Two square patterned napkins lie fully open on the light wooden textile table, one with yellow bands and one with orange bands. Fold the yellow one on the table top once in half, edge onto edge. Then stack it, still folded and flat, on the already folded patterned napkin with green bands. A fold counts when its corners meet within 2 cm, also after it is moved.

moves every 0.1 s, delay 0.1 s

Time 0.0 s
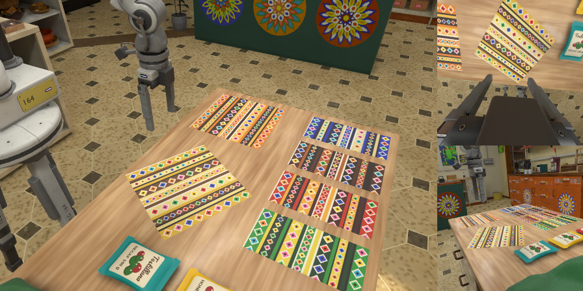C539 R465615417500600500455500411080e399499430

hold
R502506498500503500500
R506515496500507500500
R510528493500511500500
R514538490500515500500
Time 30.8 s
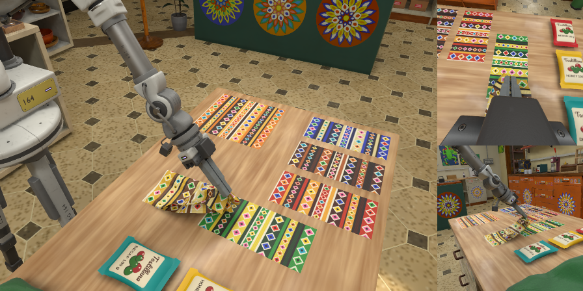C539 R507643380556577469452500413002e423528427

R531512479496499492500
R535512479495500492500
R537510481495500492500
R538508484495500492500
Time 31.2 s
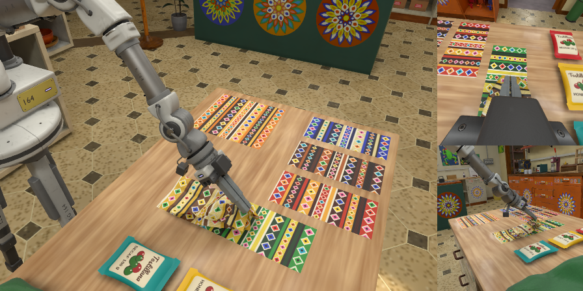C539 R522648371564568465452500412002e430544424

R536508485496500492500
R532509487497500493500
R529510488498500495500
R525511489498500497500
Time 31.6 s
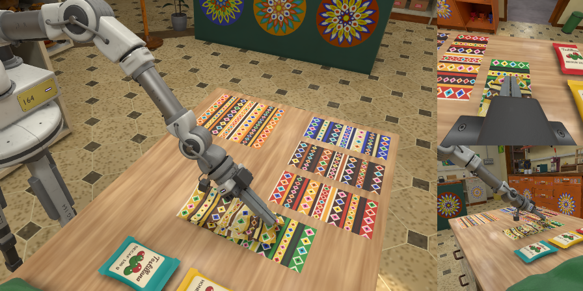C539 R534652366569561462452500412002e433556423

R522512490
R519512491
R518512491500500499500
R515511491
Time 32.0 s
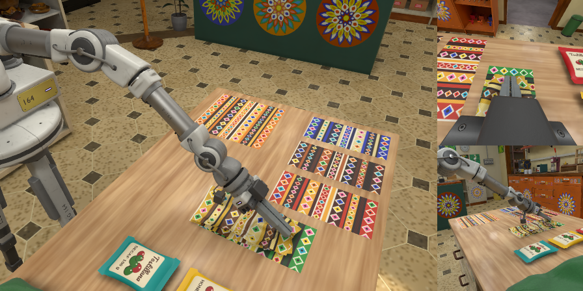C539 R543657361570559461452500412002e433574418

R513510493
R508505496
hold
hold
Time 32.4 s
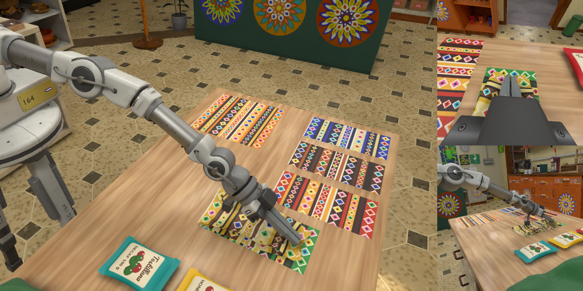C539 R547660359571559461452500412002e431584415

R500500500
hold
R500501500500500500511
R500503500
R500503500500500500519
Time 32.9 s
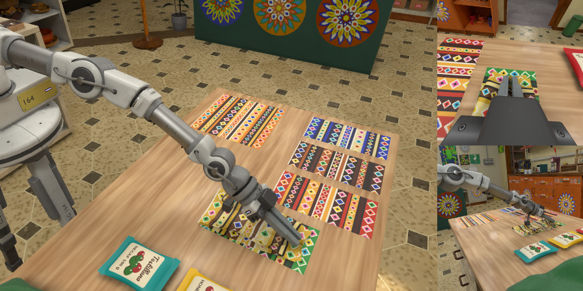C539 R547660359571559461452500412013e431585415

hold
R500501500500500500514
hold
R500501500500500500513
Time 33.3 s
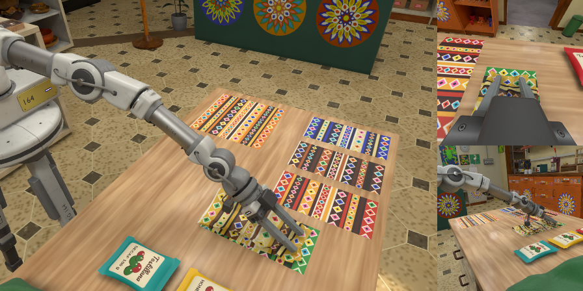C539 R547660359571559461452500412040e431586415

R499500500
R499500500500500500514
R500501500
hold
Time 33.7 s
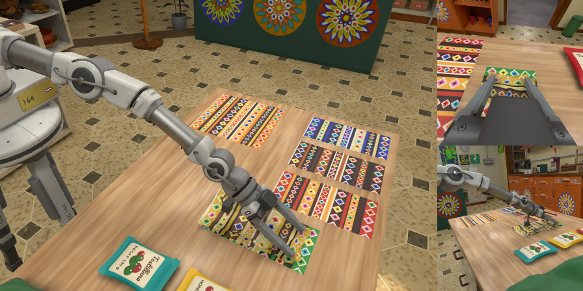C539 R546660359571559461452500412066e431585415

hold
R499495500
R498486501
R494477504
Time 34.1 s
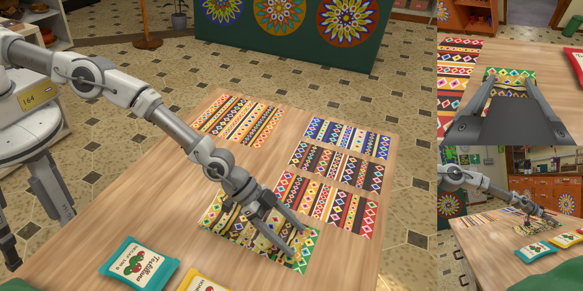C539 R546659359571559461452500412066e431585415

R487473508
R475479514
R463490520
R455499523500500501503e499454530
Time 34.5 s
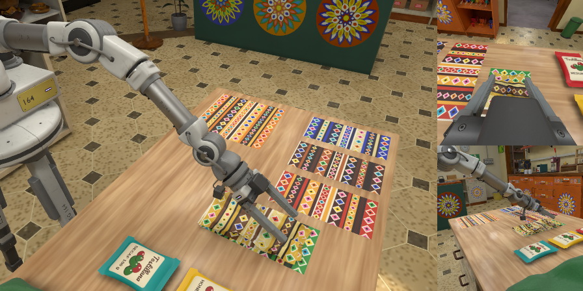C539 R539650363571558461452500412066e433566420

R453502523e498464531
R458502520500500500503e498474525
R468502515
R480502509
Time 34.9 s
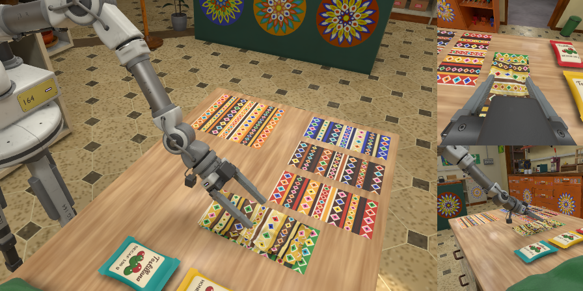C539 R522650372571558461452500412070e433550431

hold
R498501501
R500501500
hold
R501499499500500501497
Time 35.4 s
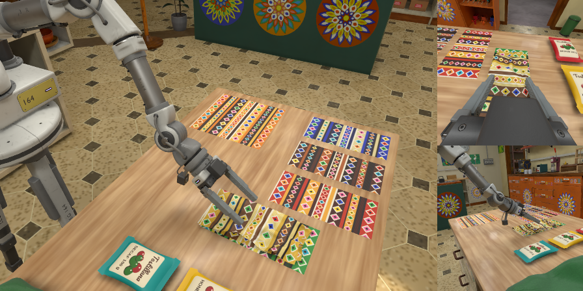C539 R519651374571558461452500412070e432547434

R508495496500499501500
R517490491500497500494
R526484486501495500500
R533479483501494501495
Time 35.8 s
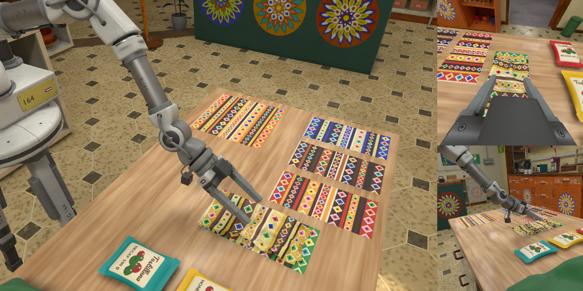C539 R523648372572559463454500411062e432547431

R538475480500493501500
R539475480500493501495
R539474479500493500500
R536475481500493500500
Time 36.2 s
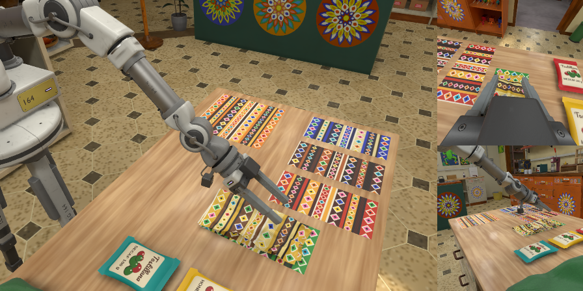C539 R538639364574560470463500407052e429549414

R528480484500494500500
R520485487501496500500
R511492494
R504498497500499500497
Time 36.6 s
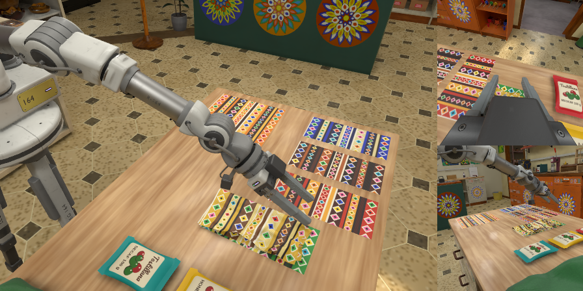C539 R549631358575561475469500405052e425561399

R500500500500499499497
R500500501
R500500501500500500500
hold
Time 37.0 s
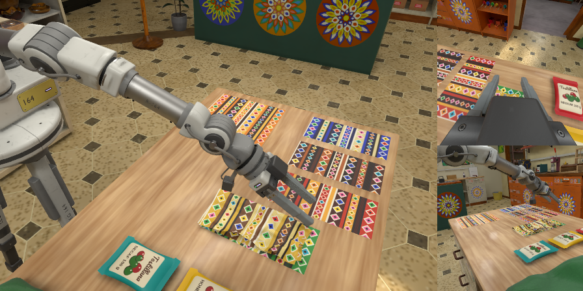C539 R549631357576560476470500405049e424563397

hold
hold
R500502500
R500508500e500508500
R500516500e500516500
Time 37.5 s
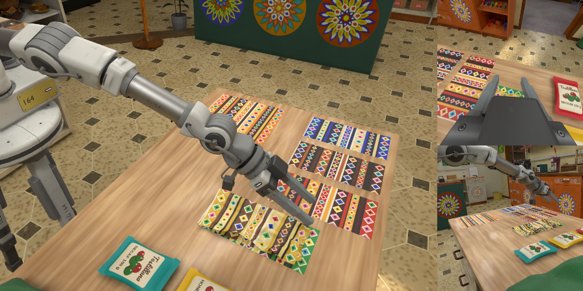C539 R549632358576561476470500405049e425563398

R500524500e500524500
R501527500e500528500
R500529500e501528500
R500525500e500524500
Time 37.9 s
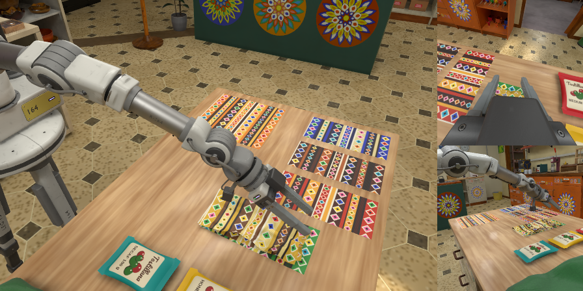C539 R549641358576561476470500405049e425571398

R500523500e501523501
R500522500e500522500
R500522500e500522500
R500520500e499520500
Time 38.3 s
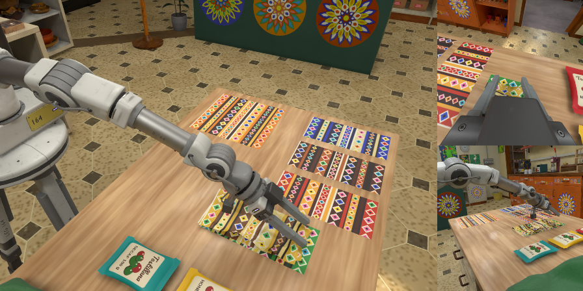C539 R549651358576561476470500405049e425581398

R500516500e499517500
R500509500e499511499
hold
hold
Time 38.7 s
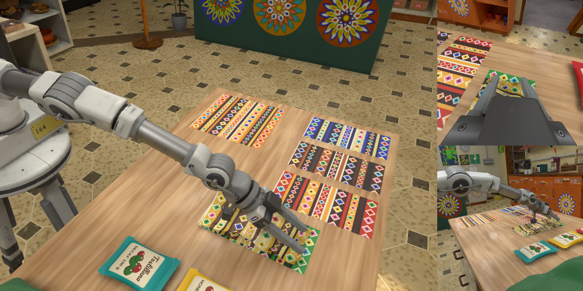C539 R549656358576561476470500405049e425588398

hold
hold
hold
R500505500
R500509500
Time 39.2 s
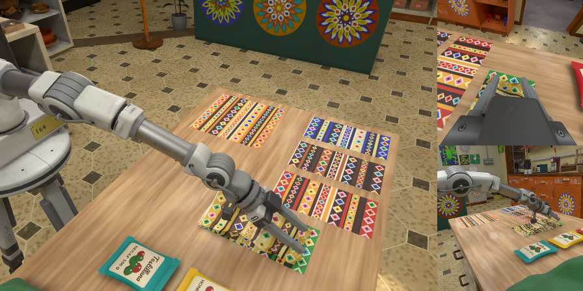C539 R549656358576561476470500405049e425588398

R500512500
R500511500500500500506
R500508499500501500500
R500502497500502500509
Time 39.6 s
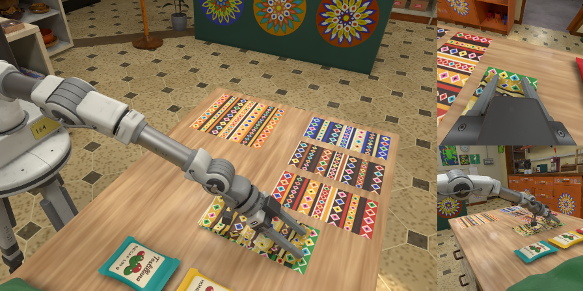C539 R549660357576561476469500405055e425591398

R499502497500503500500
R498502497500503500505
R498502497
R498502497500502500505
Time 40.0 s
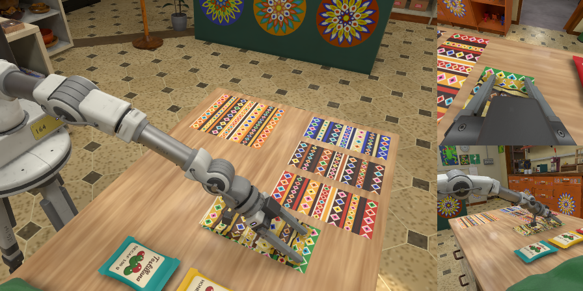C539 R549660356575560473466500406065e426591399

R498502497
R498502498500502501505
R497502497
R498502498500501501500
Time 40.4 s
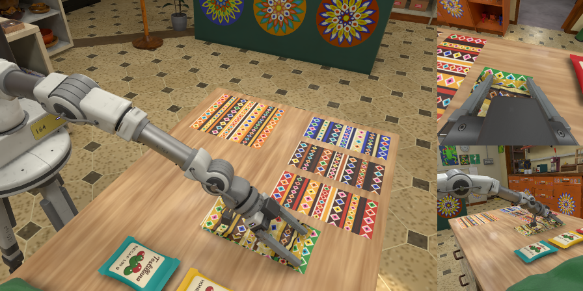C539 R548660355574560471464500407075e426590400

R498501498
hold
hold
hold
R499491500
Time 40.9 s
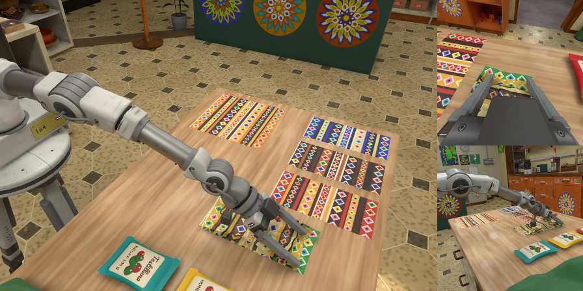C539 R548660355574560471463500407075e426589400

R497482501500501500500
R493473504
R487474510500502501497
R475483519500503502500
